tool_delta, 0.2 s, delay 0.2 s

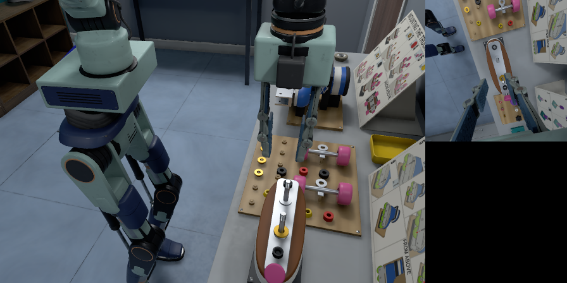R 99 340 406, 1 100 -1, 96 -1 -27, 40. Base. Camera 684, -3 63 78, 100 4 0

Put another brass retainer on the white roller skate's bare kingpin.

R579480544500500500500 B500500500
